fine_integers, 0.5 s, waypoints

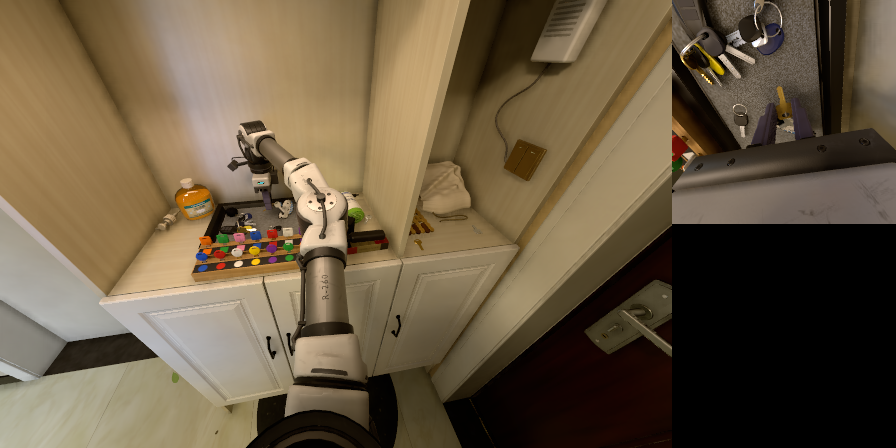R 920 68 53, 1 0 -100, 100 -4 1, 21. Base. Head -12 38. Camera 255 -18 459, 77 -17 -61, -21 -98 0
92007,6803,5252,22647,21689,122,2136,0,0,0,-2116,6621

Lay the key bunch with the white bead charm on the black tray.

92032,7527,3558,22673,21691,131,0,0,14,0,-2128,6619
